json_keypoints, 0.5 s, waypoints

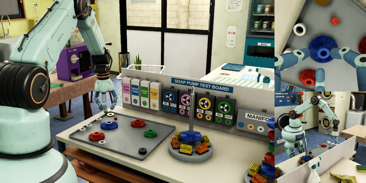R 524 181 842, 0 -5 -100, 8 -100 5, 41, tips 0 -29 146, 24 14 146, -24 14 147. Base. Camera -434 -653 1359, 78 53 -33, 56 -83 -2
{"arm": {"points": [524.5, 186.9, 961.4, 522.2, 211.3, 840.1, 526.8, 150.9, 843.0], "thumb": [0.0, -29.0, 146.3], "index": [24.2, 14.2, 146.5], "middle": [-24.1, 13.9, 146.8]}, "base": [0.0, 0.0, 0.000]}

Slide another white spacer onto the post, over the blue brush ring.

{"arm": {"points": [530.8, 253.2, 936.6, 528.3, 283.7, 816.6, 532.3, 222.7, 816.5], "thumb": [0.0, -29.5, 146.0], "index": [24.7, 14.6, 146.7], "middle": [-24.7, 14.1, 147.0]}, "base": [-0.1, -0.1, 0.000]}
